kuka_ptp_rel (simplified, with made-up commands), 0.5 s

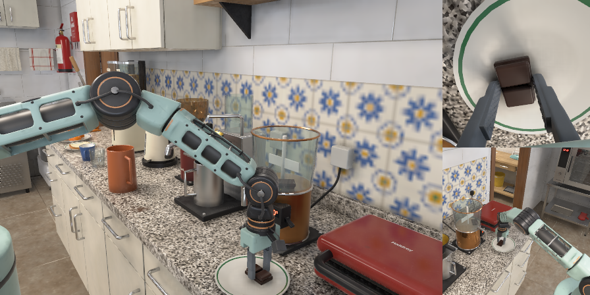R joints 55 70 -32 64 38 55 43, 261 -659 911, 0 0 -100, -72 69 0, 39. Torso joints 254. Camera -482 -681 1426, 96 15 -25, 16 -99 0

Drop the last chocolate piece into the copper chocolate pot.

PTP_REL {A1 -1.56, A2 -5.69, A3 -1.16, A4 5.00, A5 0.72, A6 -1.70, A7 1.65}
GRIP(33.2)
